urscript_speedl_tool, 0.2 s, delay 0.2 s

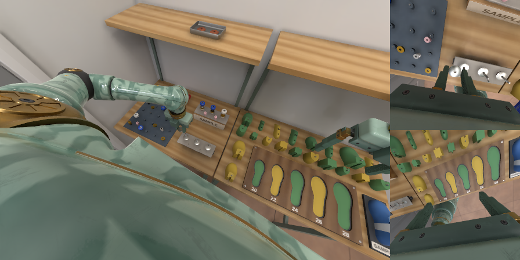R 402 338 113, 0 100 0, 84 0 -54, 110. L -69 538 328, 0 100 1, 90 0 -45, 29. Base. Head 32 59. Camera 631, 0 86 51, 100 0 0

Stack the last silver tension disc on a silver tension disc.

speedl(in_tool([0.000, 0.000, 0.000, 0.00, 0.00, 0.00]), a=5) # right
rq_move(0) # right
speedl(in_tool([-0.007, 0.022, 0.006, 0.00, 0.00, 0.00]), a=5) # left
rq_move(210) # left
set_base([0.000, 0.000, 0.00])
set_head([0.00, 0.00])
